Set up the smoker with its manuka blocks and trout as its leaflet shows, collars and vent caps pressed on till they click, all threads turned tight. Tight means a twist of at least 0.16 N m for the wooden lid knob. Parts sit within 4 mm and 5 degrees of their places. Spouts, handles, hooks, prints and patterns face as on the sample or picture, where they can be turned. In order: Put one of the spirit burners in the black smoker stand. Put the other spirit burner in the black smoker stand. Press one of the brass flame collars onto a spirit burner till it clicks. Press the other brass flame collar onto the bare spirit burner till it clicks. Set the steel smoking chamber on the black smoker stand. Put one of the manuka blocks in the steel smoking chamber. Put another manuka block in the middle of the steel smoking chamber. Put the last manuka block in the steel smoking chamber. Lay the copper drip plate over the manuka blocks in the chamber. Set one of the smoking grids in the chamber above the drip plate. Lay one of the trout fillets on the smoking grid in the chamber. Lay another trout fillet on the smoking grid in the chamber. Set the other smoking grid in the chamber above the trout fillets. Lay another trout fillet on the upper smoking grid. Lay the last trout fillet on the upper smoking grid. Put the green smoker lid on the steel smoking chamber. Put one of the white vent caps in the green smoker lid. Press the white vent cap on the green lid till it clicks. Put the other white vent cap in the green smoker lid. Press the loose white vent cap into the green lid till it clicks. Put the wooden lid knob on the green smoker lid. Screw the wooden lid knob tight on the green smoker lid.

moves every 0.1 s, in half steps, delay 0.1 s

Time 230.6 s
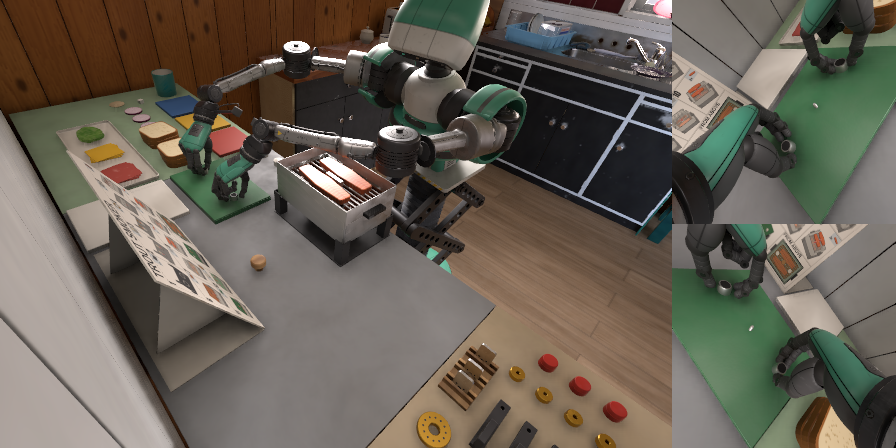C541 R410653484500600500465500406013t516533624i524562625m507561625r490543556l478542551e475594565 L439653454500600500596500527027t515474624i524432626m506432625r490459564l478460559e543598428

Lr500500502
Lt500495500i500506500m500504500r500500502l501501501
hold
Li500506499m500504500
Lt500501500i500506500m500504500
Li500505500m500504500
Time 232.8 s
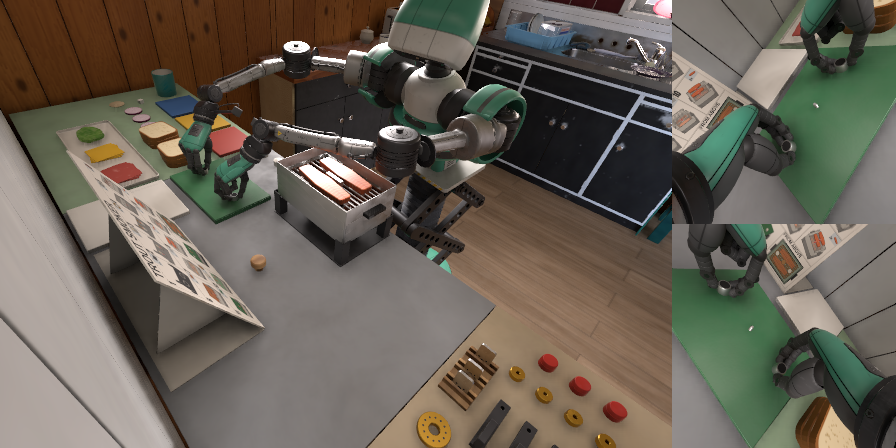C541 R410653484500600500465500406013t516533624i524562625m507561625r490543556l478542551e475593565 L439653454500600500596500527014t515470624i524441626m506441624r490459557l478459552e543598428

R500444500 L500444500t502480494i498511496m500508497
R503420501 L503420501r500499499l500499499e500460500
R503406501 L503408501t502477492i497513495m500509496r500499499e501452502
R502402499 L503404501t503475491i497514495m499510495e501454506
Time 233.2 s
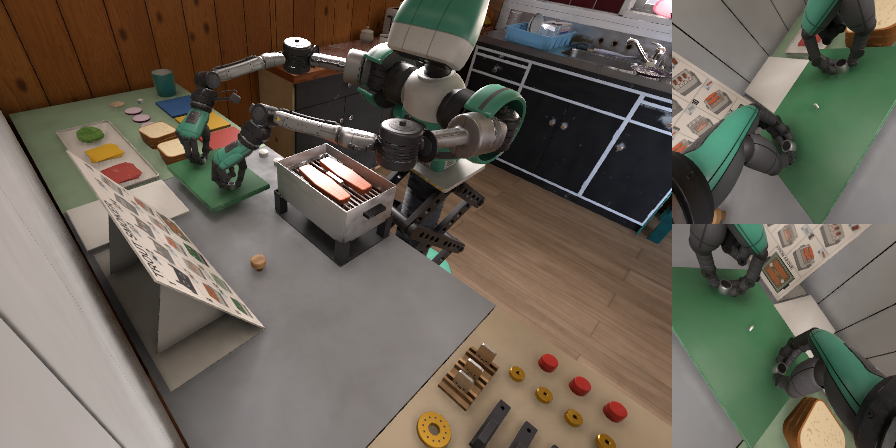C541 R410639484500600500465500406013t516533624i524562625m507561625r490543556l478542551e476588566 L439638453500600500596501527014t515470624i524441625m506441625r490457556l478458551e543591428

R500406500 L501406502t503474490i497515494m499511494e499462510
R500404500 L500404500e499458514
R506406499 L504408500m500511495e501456513
R511402496 L511404496
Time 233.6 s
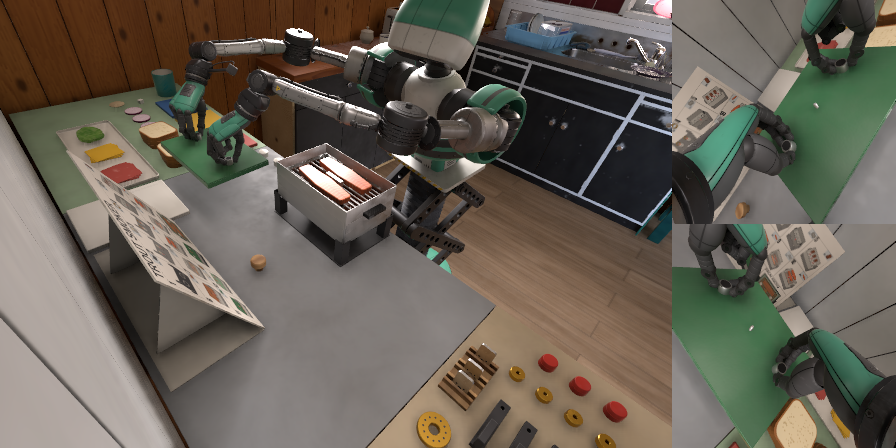C541 R410619484500600500465500406013t516533624i524562625m507561625r490543556l478542551e476581565 L439619453500600500596500527013t515469624i525442625m506442625r490457556l478458551e543582430

R528416489 L528416489
R547430478t502526490m498486493 L547428478
R567452468e511474515 L565452469
R580474466e509480520 L579474464502502499500
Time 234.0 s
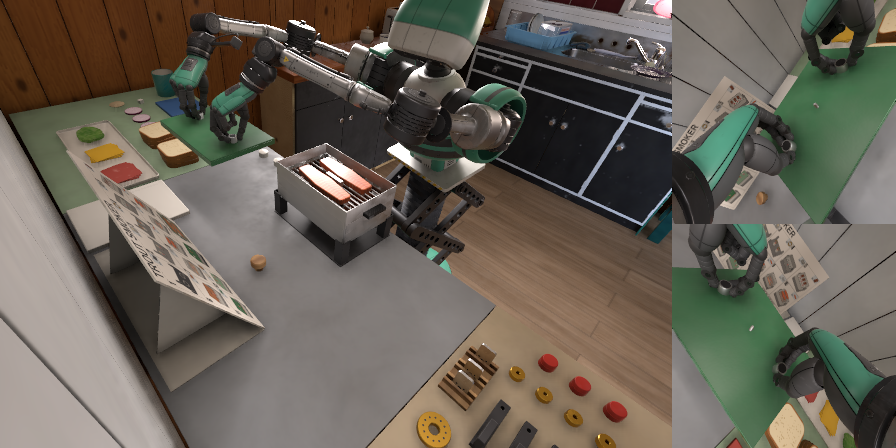C541 R419605480500600500465500406013t515533624i524562625m505560625r490543556l478542551e478576565 L448604449500600499596501527013t515469624i525442625m506442625r490457556l478458551e549576422

R585490463e510486522 L587490462
R585498463499502498500 L587498462
R585500463 L587502462e570504430
R587500462 L587502462e571500439
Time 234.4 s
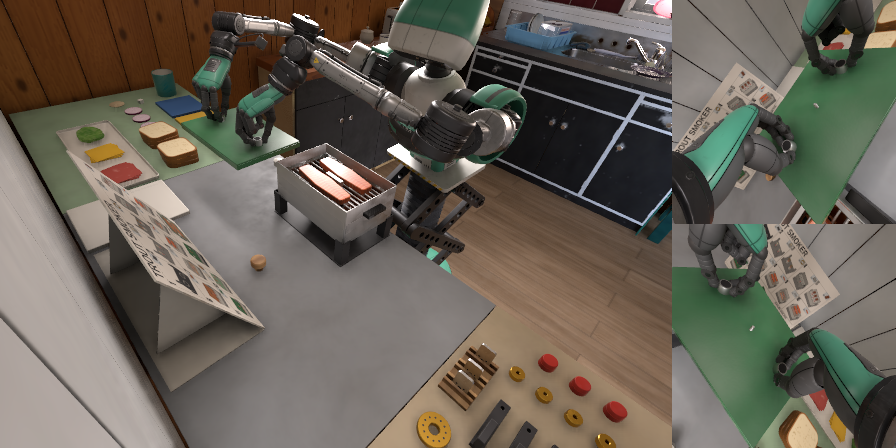C541 R436604472501600500464500407013t515533624i524562625m505560625r490543556l478542551e479573569 L466604441499600500597501526013t516469624i525441625m506442625r490457556l478458551e562576406

R587498462 L587502462
R587500462500500500500 L587502462
R585498463 L587502462i496516493m500510495
R585500463e505478488 L587502462499502498500
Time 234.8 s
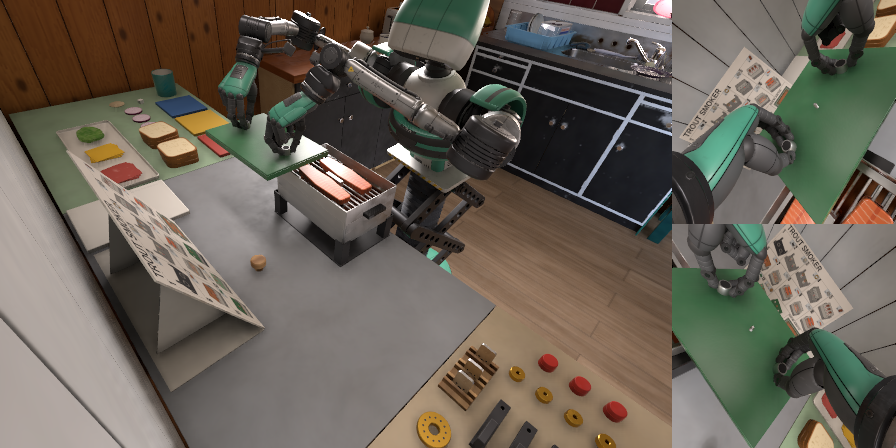C541 R454604464500600500464500407013t515533624i524562625m505560625r490543556l478542551e480571568 L483604433499600500596501526013t516469624i525442625m506442625r490457556l478458551e578578395

R585500463500502500500 L587502462
R587498462 L587502462
R587500462 L587502462
R585500463 L587500462502502499500e593512481
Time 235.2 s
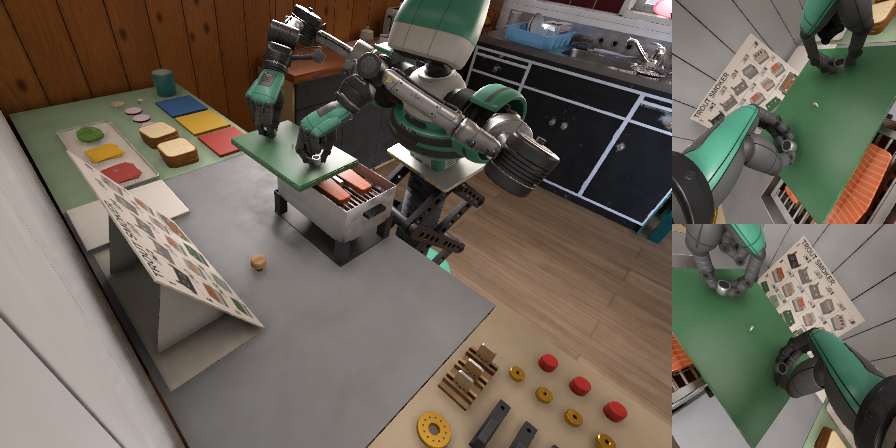C541 R472605456500600500463500407013t515533624i524562625m505560625r490543556l478542551e480566563 L501604425499600499597501526013t516469624i526442625m506442625r490457556l478458551e596581388

R583500464e507472464 L585502463
R581500465 L581502465
R565506472 L565508472
R537522484 L539520484
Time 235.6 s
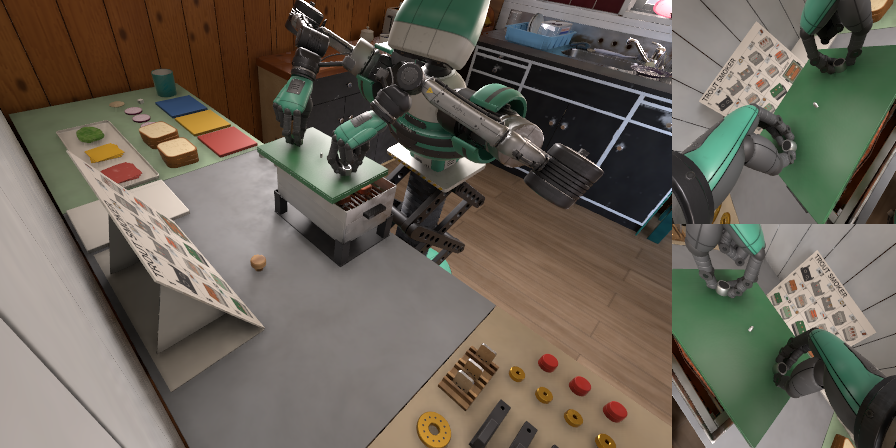C541 R490606448500600500463500407013t515533624i524562625m505560625r490543556l478542551e482561555 L519606417499600500597501525013t516469624i526442625m506442625r490457556l478458551e615584387

R513524495 L513522495
L500512500
hold
R500496500
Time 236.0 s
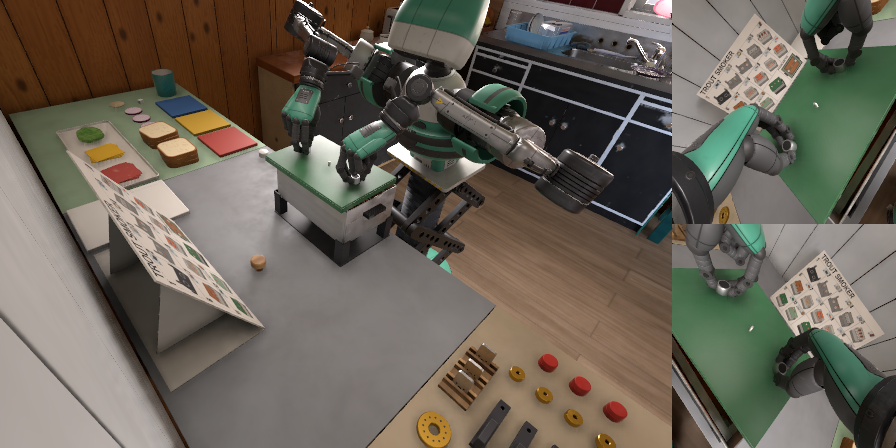C541 R490609448501600500463500407013t515533624i524562625m505560625r490543556l478542551e481562554 L519609417500600500597500525013t516469624i526442625m506442625r490457556l478458551e617586387

L503498501
hold
Li495517493
R501498502498502501500
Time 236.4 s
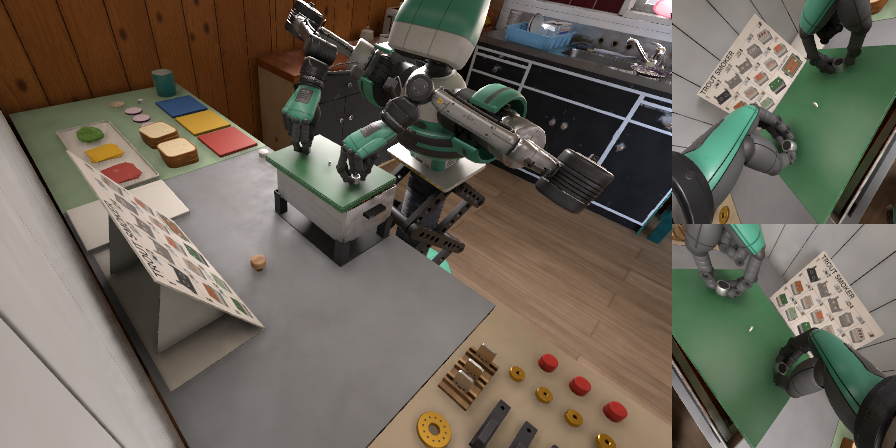C541 R490609447501600500463500407013t515533624i524562625m505560625r490543556l478542551e481562554 L519609417500600500597500525013t516469624i526442625m506442625r490457556l478458551e617586387

hold
hold
hold
R510502510500502500500 L509502508500504500500
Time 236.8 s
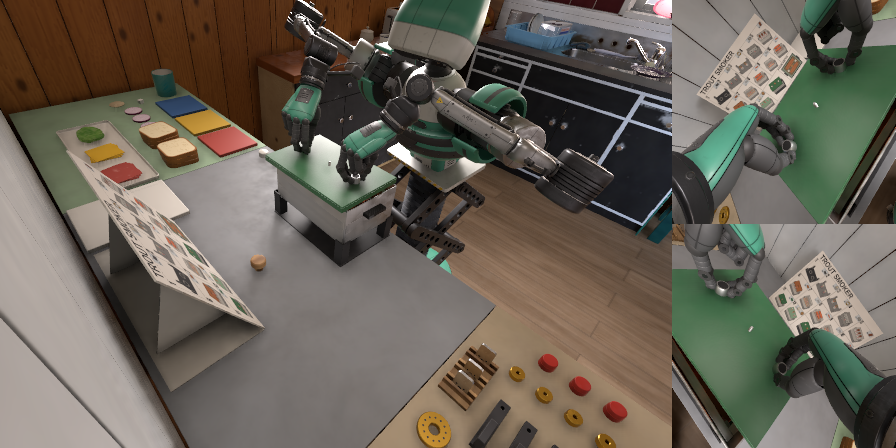C541 R490609447500600499463499407013t515533624i524562625m505560625r490543556l478542551e481562554 L519609417500600500597500525013t516469624i525441625m506442625r490457556l478458551e617586387

R521504520499504503500 L518504515498504501500
R524504521 L520506519498504501500
R519504517499504503500e504494511 L515504514
R509506508e504494507 L507506508500502500500i495518492m499509496
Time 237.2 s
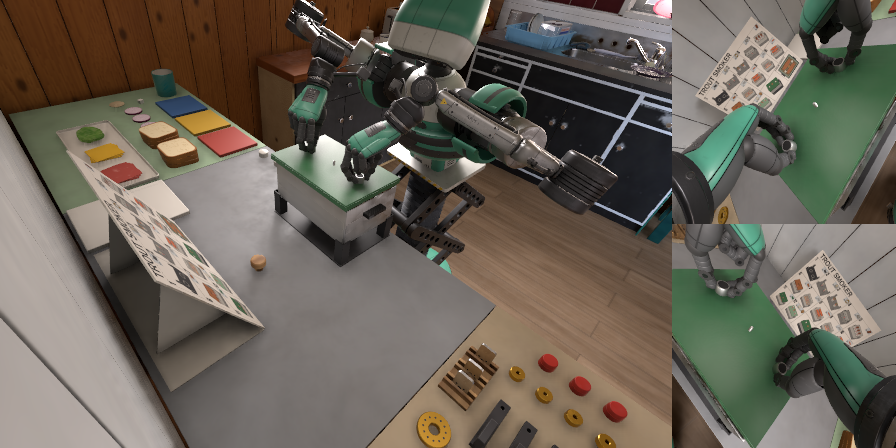C541 R495610451499600499460498408013t515533624i524562625m505560625r490543556l478542551e482561557 L523610420499600499597501522013t516469624i525441625m506442625r490457556l478458551e620587387

R502508503e500500504 L501508502
R500510500e498502501 L500510500
R500512500e497504499 L503512501
R501516502e497504499 L503516501
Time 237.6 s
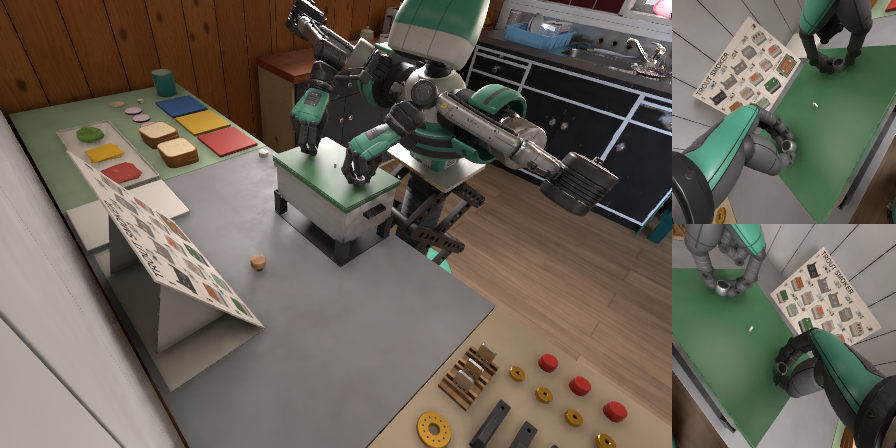C541 R495613451499600499460498408013t515534624i524562625m505560625r490543556l478542551e482562557 L523613420499600499598501522013t515469624i524441625m506442625r490457556l478458551e621587387

R501518502t504525490i497486495e497506499 L503520501
R500512500e498502501 L500512500
hold
hold
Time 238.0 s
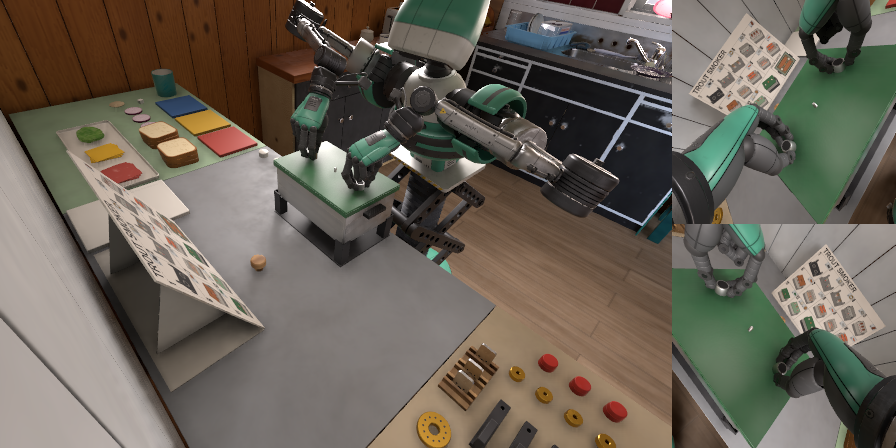C541 R495615451499600499460498408013t515533624i523563625m505560625r490543556l478542551e482562557 L523615420499600499598501522013t515469624i524441625m506442625r490457556l478458551e621588387

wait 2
Rt502513496i499492498m501493497 L500502500t501487496i498509497m500505498
Rt500501500i500499500m500499500 Lt500499500i500501500m500501500
Rt500499500i500501500m500501500 Lt500501500i500499500m500499500
R500504500t500499500i500502500m499502500 Lt500501500i500498500m500498500
Rt500498500i500502500m500502500 Lt500501500i500498500m500497500
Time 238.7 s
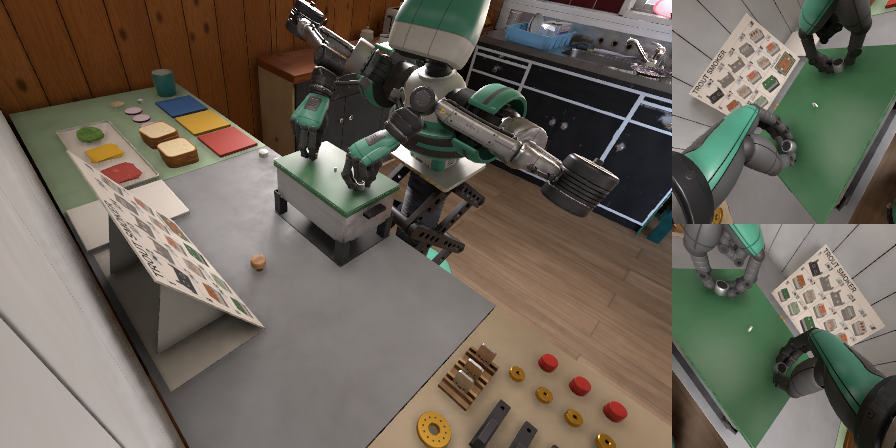C541 R495615451499600499460498408016t515532624i523565625m505561625r490543556l478542551e482562557 L523615420499600499598501522017t515472624i524439626m506440625r490457556l478458551e621588387

Rt500497500i500502500m500503500 Lt500502500i500497500m500497500
Rt500489500i500508500m500509500r500498504l500499502 Lt500508500i500490500m500490500r500501504l500501503
Rt500481500i500513500m501514500l500498505 Lt500515500i500482499m500486500
R501502502t500480500i500512500r500498507l500499504 Lt500516499i499482498r500503504l501502506
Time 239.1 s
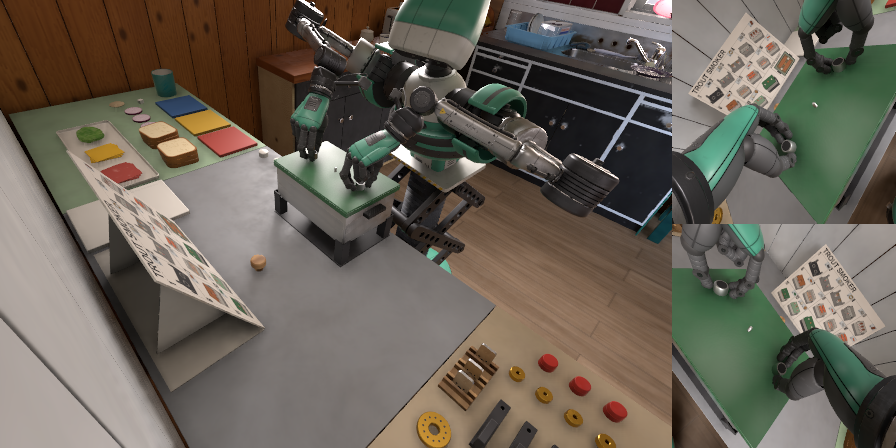C541 R494615451499600499460498408032t515525624i523573625m505571625r490541559l478540554e482562557 L523615420499600499598501522033t515478624i524429625m506430625r490458559l478459553e621588387

Rt500483500i500509500 Lt500513499i499490499r500501505l500501503
Ri500505500r500500504l501500502 Lt500509499i500500501m501498500r500501505l500500503
Ri501504500r500500502 Lt500499500i500502501r500500505l501501503
Rt500504500i501500500m501499500r500500503l501499503 Lt500491501i500503501m500502500
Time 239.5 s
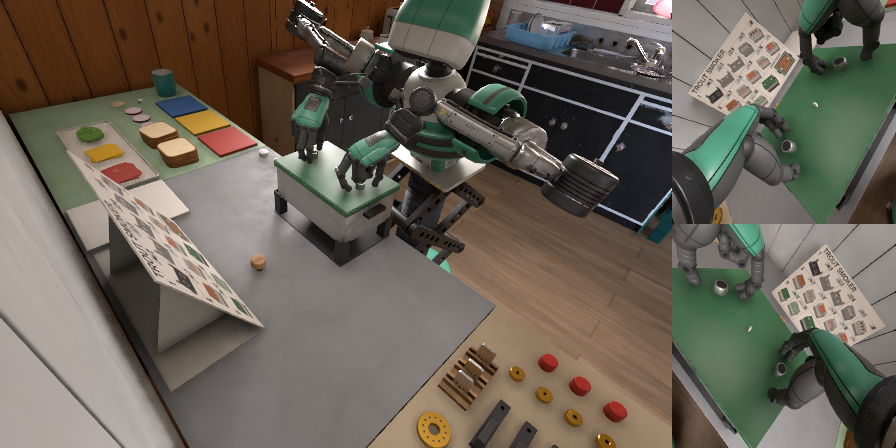C541 R495615451499600499460498408055t515509624i523581625m506577625r490541564l479540557e481562557 L523615420499600499598501522053t515490623i524421625m506424625r490460565l478460558e621588387

R500502500t501520498i500492499m500493498r500500501l500499501 Lt502471496i499511498m500511497r500500499l501500500
Rt503540491i498481497m500484495r500500498l500500499 Lt504454486i498522496m499520493r500500497l500500497
Rt505553480i497474494m499477491l500500497 Lt505455481i498524494m499519492l501500497
R500488500t499489502i501505501m500508502r500500501l500500502 L500490493t499518504i501491502m500488504r500500502l500500502
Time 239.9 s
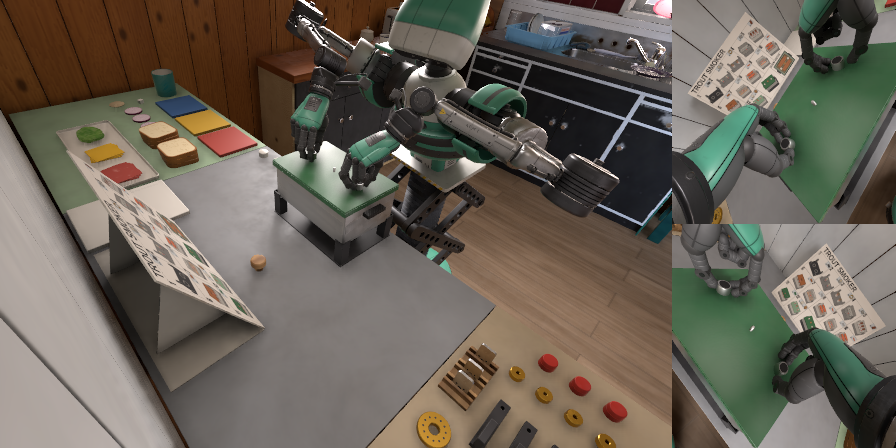C541 R495616452499600499460499408014t517537620i522565623m506566622r490541564l479539557e481562557 L523616420499600499598501522014t517464621i523434624m505436621r490460563l479461556e621588387

R497462499t498477505i502513503m501513504l500500502 L504474484t498524504i501487502m501484504r500500502
R488450516500496500500t498473504i502514502m501514503 L516466459500498500500t498527503i501486501m501482504
R475464549499492498500t499489501i500504500m500505501l500500501 L533474433500496500500t499510500i500496500m501495500r500500501l500500501
R463490576499488498500t500499500m500499500e504532588 L544482412500494500500t500499500i500501500m500502500
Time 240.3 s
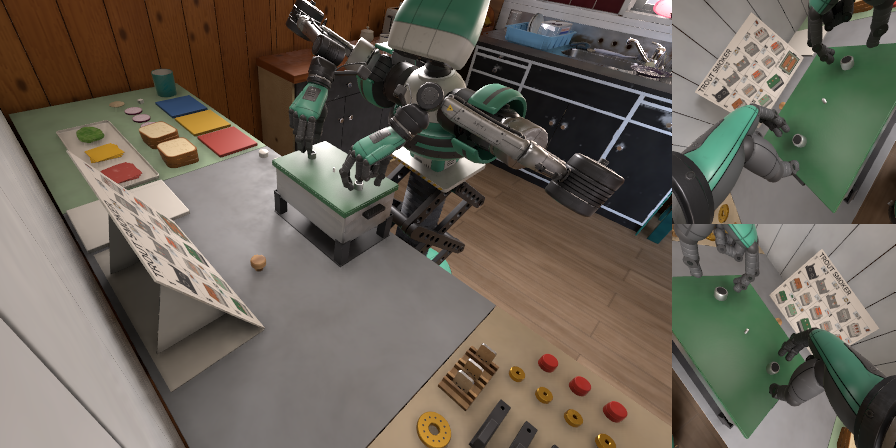C541 R492608456499600499462498407051t514513624i524579625m506579626r490541566l478539559e482563563 L526610412499600499597501523053t515488624i524421625m506420626r490460565l479461559e627588388

R457520589502486499500t501504500i500498500 L546484407500494500500t500495500
R453538591502486499500 L545486405500494500500t500496500
R451546591502486499500t500502500i500499500 L545486405500494500500
R451544588502486499500 L545486405499494498500
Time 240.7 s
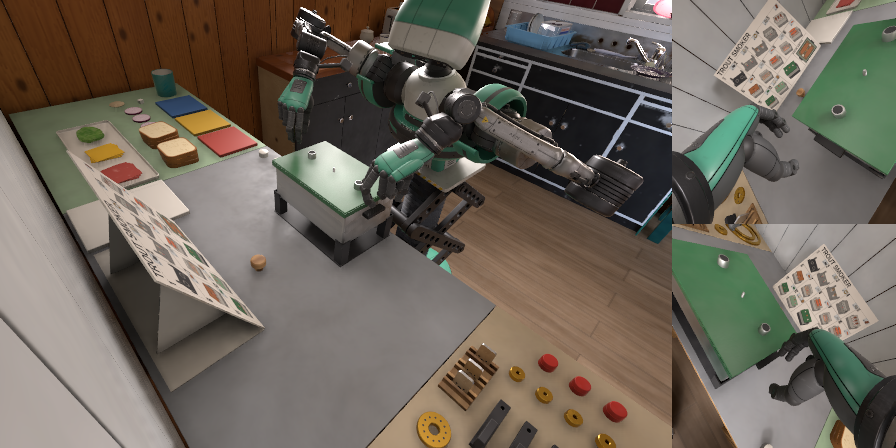C541 R482614475499600499472498404046t515516624i524577625m506577625r490541566l478539559e484575583 L536607392499600500596501527045t515483624i524423625m506423626r490460566l479461560e639591392

R452544590502486499500 L545486405499494498500
R452544590502486499500 L546486407
R452544590502484499500 L546484407500496500500
R455550586500486500500 L538486418500494500500
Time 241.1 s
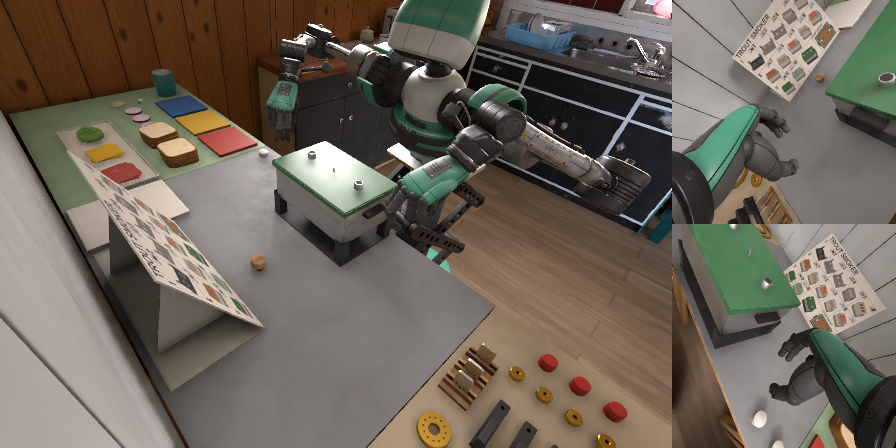C541 R472624494500600499482499402045t515517624i524577625m506577625r490541566l478539559e493588599 L545604372499600500595501531045t515483624i524423625m506424626r490460566l479461560e644591395

R459560581500486500500 L529490437
R464576567502490499500 L519494464499498498500
R475590544502492499500 L509498483
R488590523
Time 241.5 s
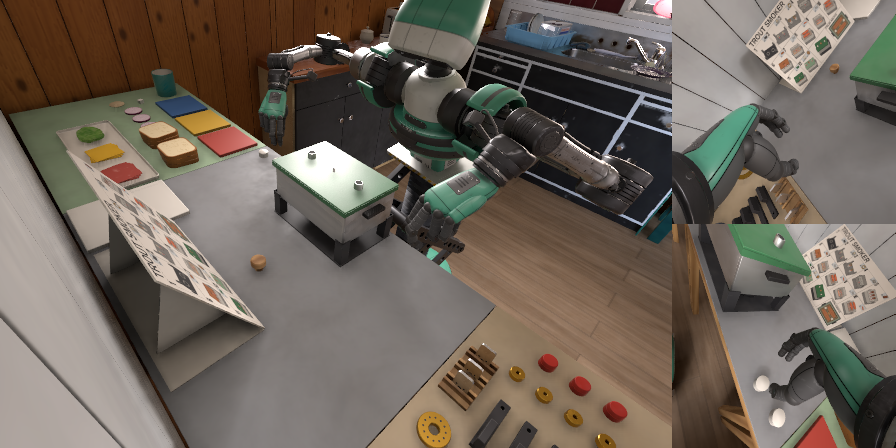C541 R465639507501600499489499401045t515517624i524577625m506577625r490541566l478539559e501595607 L550603363500600500595500532045t515483624i524423625m506424626r490460566l479461560e645591395

R495572507
R500544500
R500518500
hold
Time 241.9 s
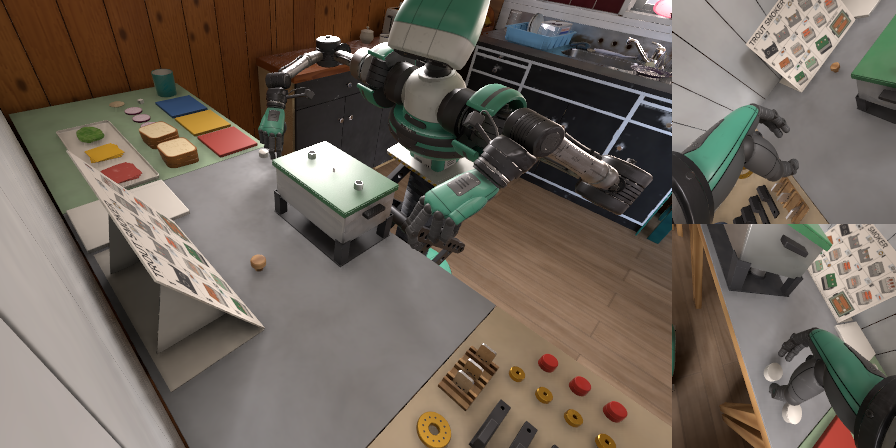C541 R464650509501600499490499400045t515517624i524577625m506577625r490541566l478539559e501596608 L549603363500600500595500533045t515483624i524423625m506424626r490460566l479461560e645591395

hold
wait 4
R499506498
R497514495
R498518497
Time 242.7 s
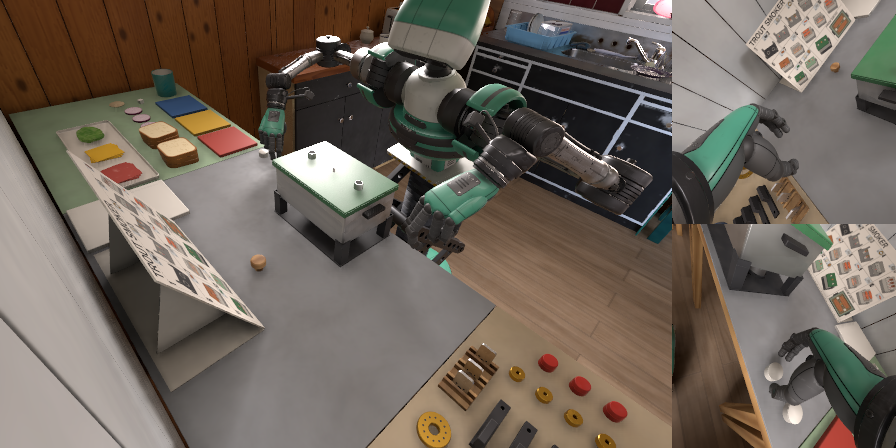C541 R464651508500600499490500401045t515517624i524577625m506577625r490541566l478539559e501596607 L549603363500600500595500533045t515483624i524423625m506424626r490460566l479461560e645591395

R499518498
R500522500
R500522500
R501516502
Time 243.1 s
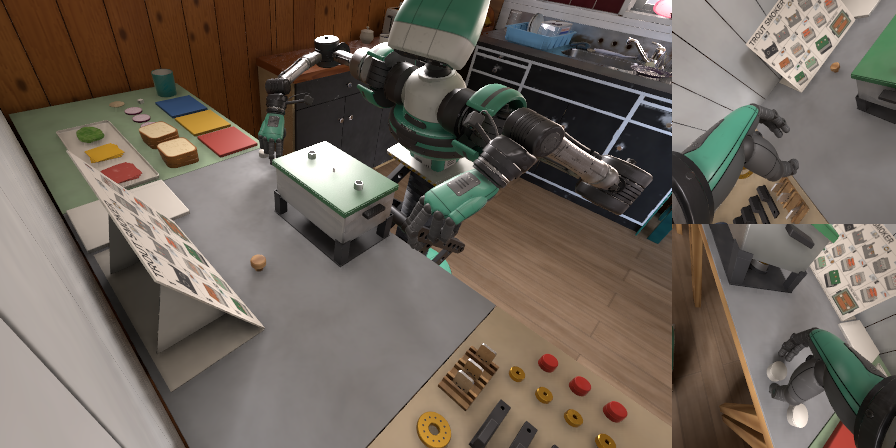C541 R464656508500600499490500401045t515517624i524577625m506577625r490541566l478539559e500596607 L549603363500600500595500533045t515483624i524423625m506424626r490460566l479461560e645591395

R501506502
hold
R500498500501498502500
hold
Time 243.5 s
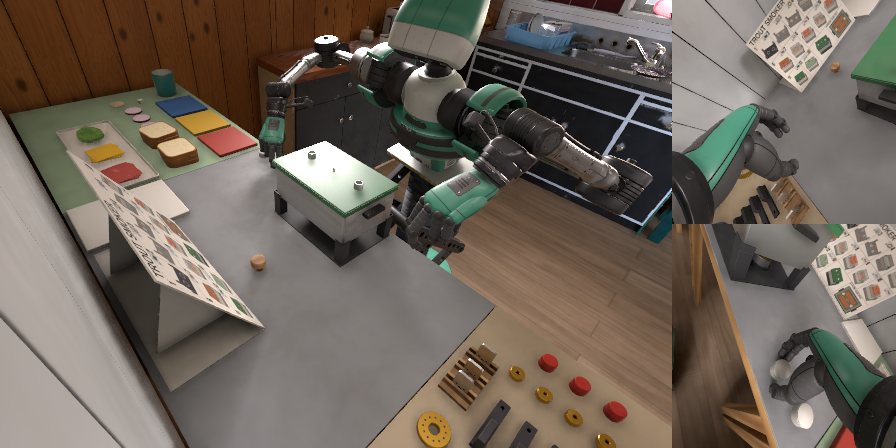C541 R464657508500600500490500400045t515517624i524577625m506577625r490541566l478539559e500596607 L549603363500600500595500533045t515483624i524423625m506424626r490460566l479461560e645591395

R500498500500500500500
Rt500502500i500498500m500497500
R500500500t500505500i500495500m500495500
Rm500495500
Rt500504500i500496500m500495500
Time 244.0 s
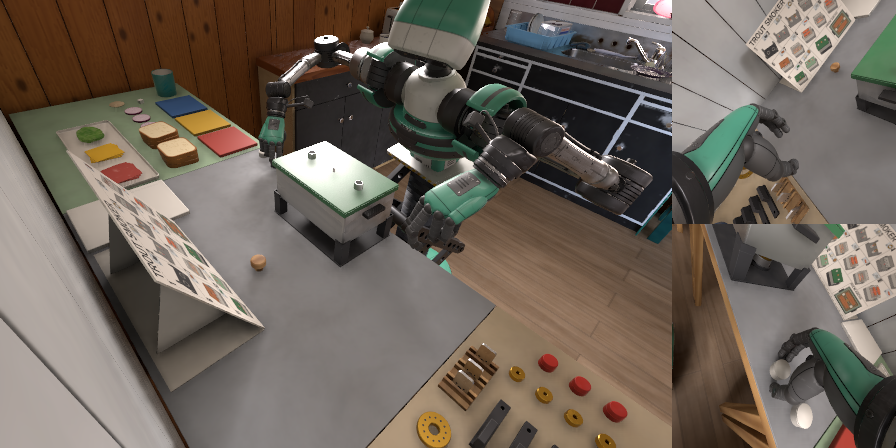C541 R464657508500600500490500400037t515520624i524573625m506573625r490541566l478539559e500596607 L549603363500600500595500533045t515483624i524423625m506424626r490460566l479461560e645591395

Rt500504500i500496500m500495500
Rt500504500i500496500m500495500
Rt500504500i500496500m500495500
Rt500504500i500496500m500494500
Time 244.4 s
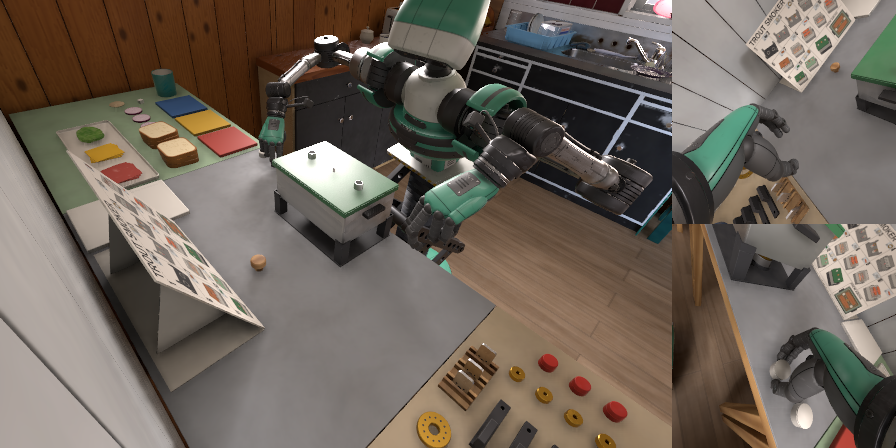C541 R464657508500600500490500400029t515524625i524568625m506568626r490541566l478539559e500596607 L549603363500600500595500533045t515483624i524423625m506424626r490460566l479461560e645591395

Rt500499500i500496501m500500499
Ri500496500
hold
Rt501510498m500495499r500500499l501500499
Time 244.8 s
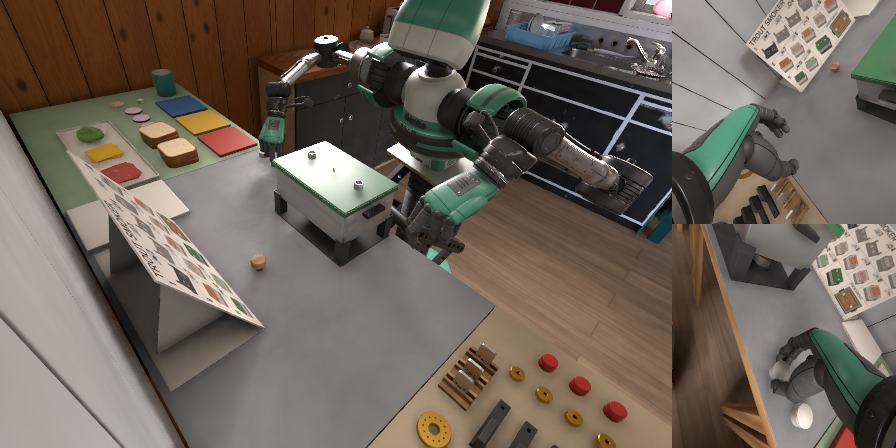C541 R464657508500600500490500400028t515522625i524565626m506567625r490541566l478539559e500596607 L549603363500600500595500533045t515483624i524423625m506424626r490460566l479461560e645591395

Rt501516497i499496499m500492499r500500497l501500497
Rt501512498i499497499m500494499
R500496500t501513497i499495498m499494498r500500497l501500497
R500476500t501514497i499494498m499492497r500500497l501501498
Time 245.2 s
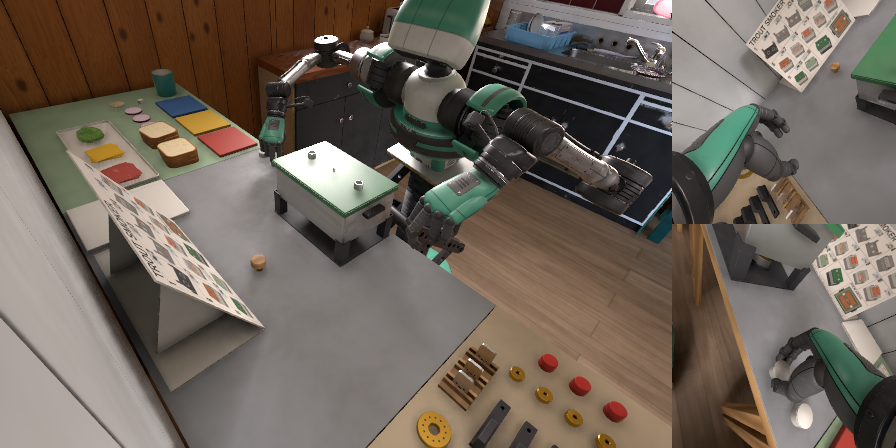C541 R464657508500600500490500400025t515525625i524565626m507566626r490540563l479539557e500596607 L549603363500600500595500533045t515483624i524423625m506424626r490460566l479461560e645591395

R500450500t501516496i499493498l501501498
R500420500r500500497l500500498
R500400500m500492497l500500498
R502392499t501517496i499492498m500491497r500500497l500500498
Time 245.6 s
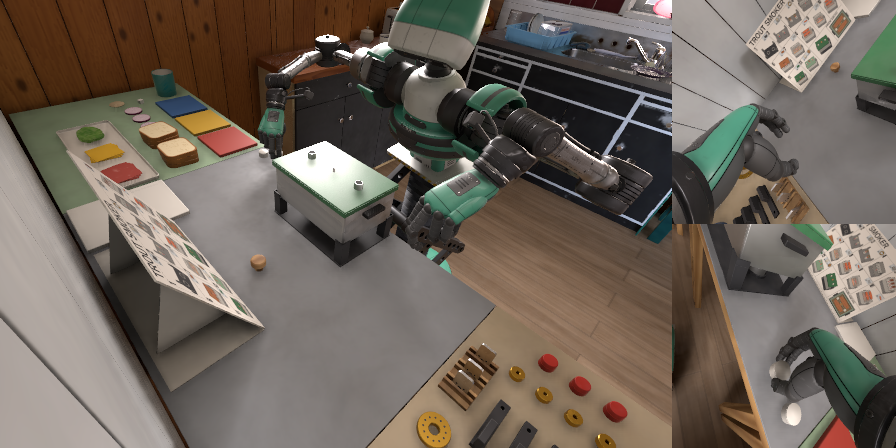C541 R464644508500600500490500400024t515525624i524565625m506565625r490540560l479540554e501595607 L549603363500600500595500533045t515483624i524423625m506424626r490460566l479461560e645591395

R502392496t501519494i499491497m500490496l500501498
R510396485t501521494i498490497m500489496r499501498
R521404467
R537426444l500501499
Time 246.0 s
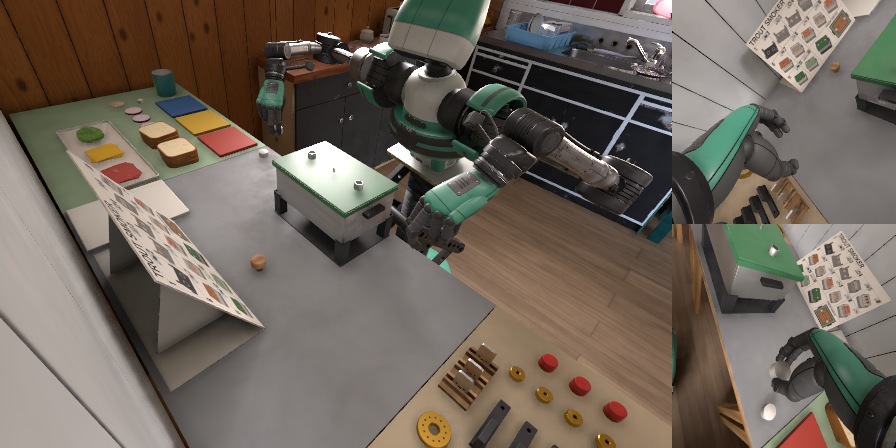C541 R465622506500600499490499400024t515526624i524564625m506565625r490541557l479541552e497591604 L549603363500600500595500533045t515483624i524423625m506424626r490460566l479461560e645591395

R550450426r500501499e460460454 Le500500500
R555470415 L500500500
R558480412
R559486411500500500500t502520494i499491497r500502499
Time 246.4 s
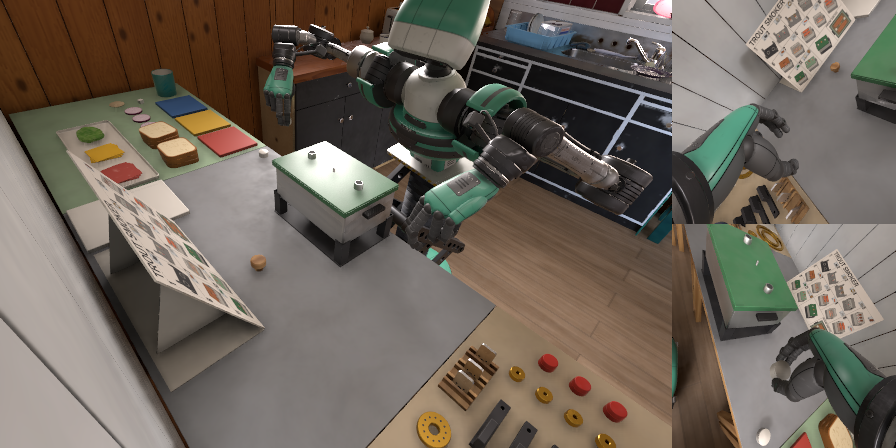C541 R475612490500600500490500400024t515526624i523564625m506565625r490542556l478541551e488583593 L549603363500600500595500533045t515483624i524423625m506424626r490460566l479461560e645591395

R559486411
R559486411e470452420
R559486411e476450414
R559484411e482452409
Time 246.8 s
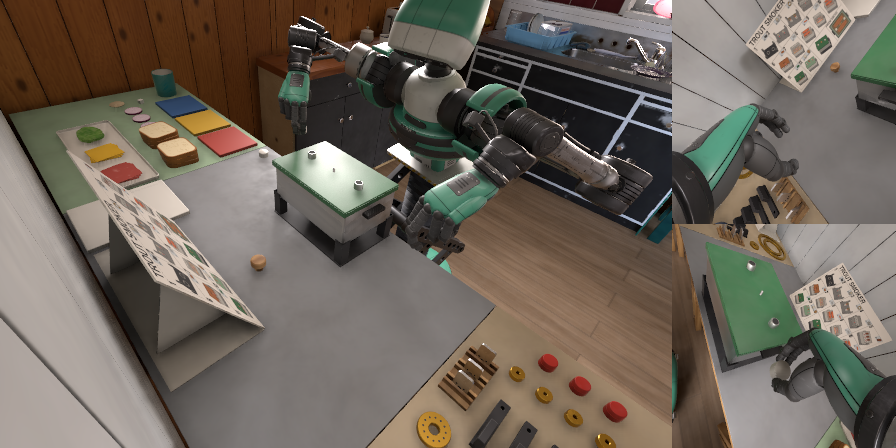C541 R488610471500600500491501400024t515526624i524564625m506565625r490543556l478541551e482573576 L549603363500600500595500533045t515483624i524423625m506424626r490460566l479461560e645592395

R559484411e488456410
R559486411498502501500
R559484411
R559484411
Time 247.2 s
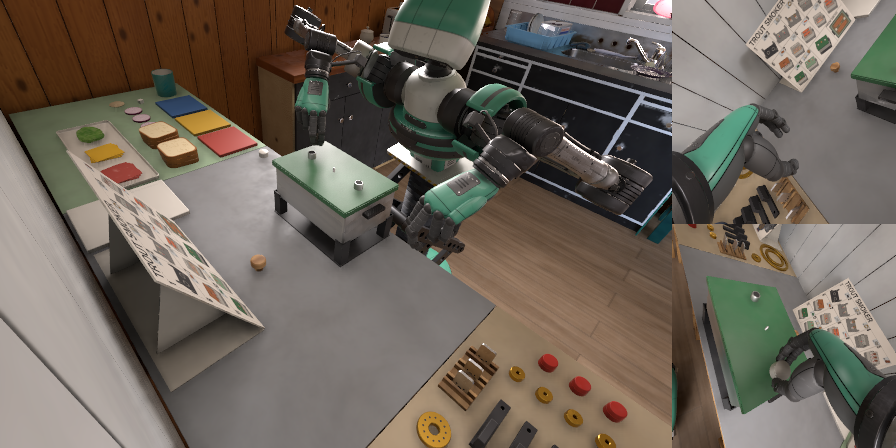C541 R500606452500600500490500401024t515526624i524564625m506565625r490543556l478541551e480565555 L549603363500600500595500533045t515483624i524423625m506424626r490460566l479461560e645591395

R558484412e519466404
R558484412e526468404
R558486412e531474406
R559494413e535482408
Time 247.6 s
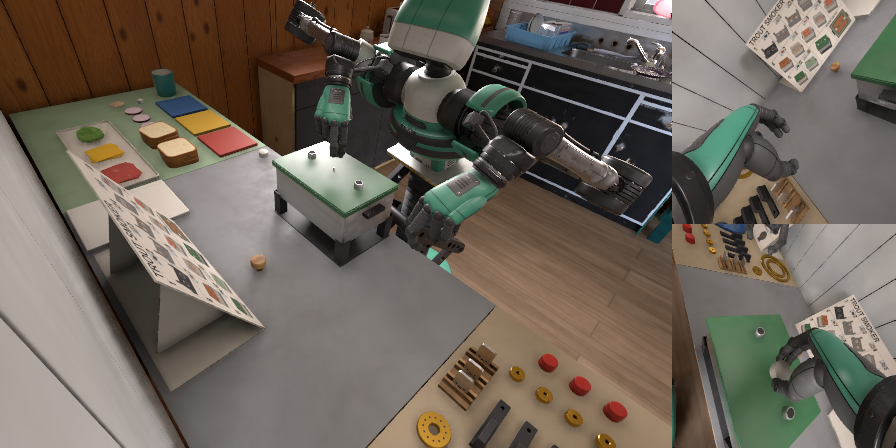C541 R513603433500600501490501401024t515526624i524564625m506565625r490543556l478541551e485558534 L549603363500600500595500533045t515483624i524423625m506424626r490460566l479461560e645591395

R552506422m500488495
R533524449
R513536479
R499526498
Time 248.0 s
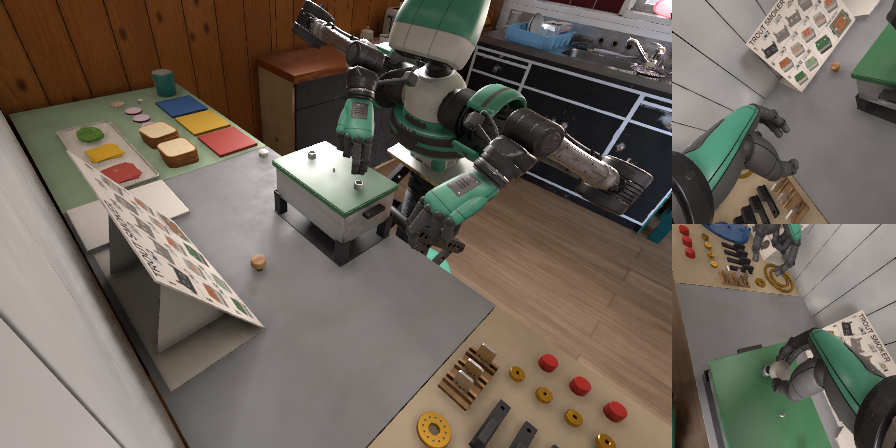C541 R522606419500600501490501400024t515526624i524564625m507565625r490543556l478541551e490559522 L550603363500600500595500533045t515483624i524423625m506424626r490460566l479461560e645591395

R498510504
L501498502
hold
hold
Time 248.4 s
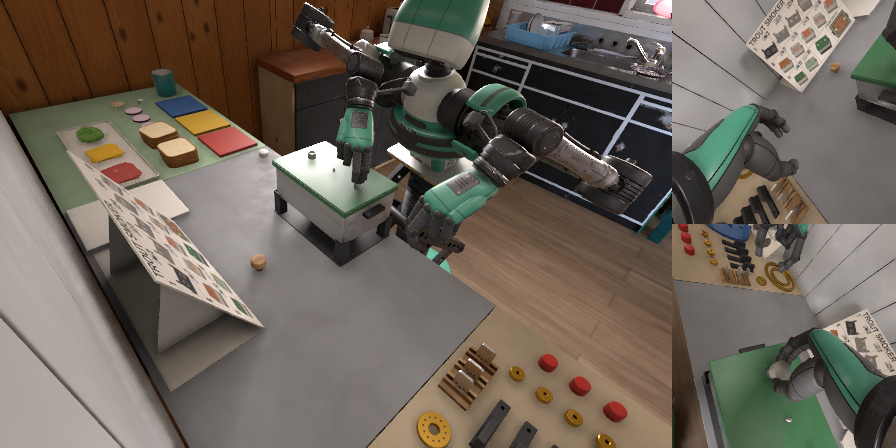C541 R522609420500600500490500401024t515526624i524564625m507565625r490543556l478541551e489559522 L549603363500600500595500533045t515483624i524423625m506424626r490460566l479461560e645591395

R500498500
hold
hold
R503504498498500504500
R505510497498500508500
